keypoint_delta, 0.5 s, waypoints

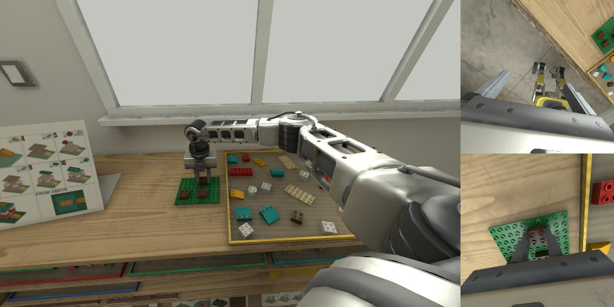R -104 428 436, 0 100 -1, 100 0 6, 31. L -347 60 41, 0 100 0, 84 0 54, 110. Base. Head -33 35. Camera 457, 0 57 82, 100 0 0

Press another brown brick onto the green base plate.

R499502501488500498512501500 L500500500 B500500500
